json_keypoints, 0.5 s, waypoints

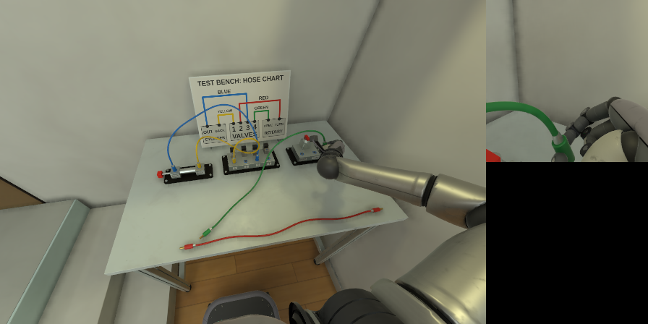R 563 -399 131, 80 0 -60, 15 -97 21, 3, tips 14 27 90, 16 48 92, 5 37 53, -9 36 47. Base. Camera 128 -15 581, 66 -10 -74, -15 -99 0
{"arm": {"points": [467.7, -398.5, 203.8, 561.5, -388.0, 128.9, 565.0, -409.9, 133.6], "thumb": [14.3, 27.4, 89.8], "index": [16.3, 48.2, 91.7], "middle": [5.0, 37.3, 53.3], "ring": [-8.5, 35.8, 46.6]}, "base": [0.0, 0.0, 0.000]}

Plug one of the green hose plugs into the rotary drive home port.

{"arm": {"points": [472.0, -363.2, 145.0, 579.0, -360.6, 89.8, 577.6, -380.5, 89.7], "thumb": [16.7, 38.4, 84.8], "index": [17.4, 38.2, 85.9], "middle": [5.0, 37.3, 53.7], "ring": [-8.5, 35.9, 47.0]}, "base": [0.1, -0.1, 0.000]}
